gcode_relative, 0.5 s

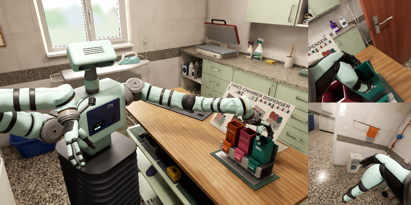R 350 -262 339, 43 20 -88, 59 -80 11, 81, tips 13 -10 103, 18 89 104, 3 90 105. L 705 368 188, 31 -14 -94, -42 -91 0, 48, tips 15 -5 104, 18 -66 105, 3 -66 105. Base. Camera 853 -536 760, -59 69 -43, 77 64 -3

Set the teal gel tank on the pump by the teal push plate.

T1 G91 G1 X-0.1 Y-0.3 Z0.0
T2 G91 G1 X0.5 Y-0.7 Z-0.1 A0.0 B0.0 C0.0 S66.4
T2 M100 (thumb) -2.1 17.8 0.6
T2 M100 (index) -0.9 -14.0 0.4
T2 M100 (middle) -0.1 -14.8 1.9
